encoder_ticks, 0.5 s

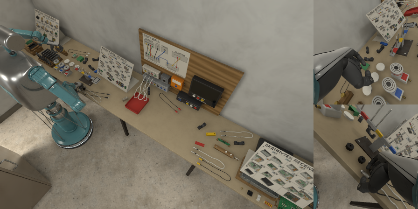R joints 12 46 -71 130 -15 -74 72, 273 -148 3, 1 -1 -100, 99 14 1, 17, tips 17 24 106, 17 70 108, 6 44 74. L joints 83 71 -93 124 72 -41 35, 415 206 198, -13 -23 -97, -88 47 1, 10, tips 18 -29 106, 17 -66 108, 7 -43 74. Torso joints 365. Base. Camera -188 -1362 1418, 45 30 -84, 56 -83 1
2181,2575,1245,3522,1877,1208,2873,17,17,24,106,17,70,108,6,44,74,2987,2859,989,3462,2864,1578,2443,10,18,-29,106,17,-66,108,7,-43,74,365,0,0,2048

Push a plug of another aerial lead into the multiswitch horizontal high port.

2184,2551,1238,3499,1858,1186,2859,10,18,29,106,17,65,107,6,44,75,2987,2858,989,3461,2864,1579,2443,11,18,-29,107,17,-65,108,7,-43,75,365,0,0,2048
